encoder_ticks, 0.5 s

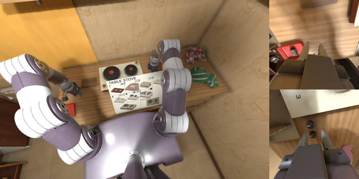R joints 13 50 27 66 2 37 -105, 525 -296 81, 1 2 -100, 100 0 1, 50. L joints 20 31 34 89 1 24 -43, 436 325 115, 3 0 -100, -37 -93 -1, 34. Torso joints 771. Base. Camera 6 -15 829, 46 -11 -88, -23 -97 0
2201,2615,2351,2804,2067,2467,855,50,2279,2400,2435,3059,2064,2325,1559,34,771,0,0,2048

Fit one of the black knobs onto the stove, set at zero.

2245,2663,2355,2778,2052,2447,823,50,2423,2405,2470,3087,2047,2272,1702,34,771,0,0,2048
